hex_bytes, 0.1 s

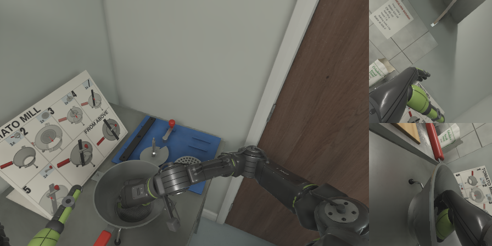R -110 686 356, -11 93 35, -97 -3 -25, 5, tips 17 33 106, 18 60 108, 6 45 63, -10 42 56, -22 42 51. L -198 314 170, -13 -12 98, 98 10 15, 96, tips 15 12 123, 21 -106 124, 4 -106 125, -13 -107 122, -28 -104 102. Camera 727, 5 68 73, 100 -7 0

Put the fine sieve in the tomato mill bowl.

8007FA7FE800800800F758007E080D7FA82D8138008008008008008008008008008028037FD800800800000800800800800800800800800800800800800800800800
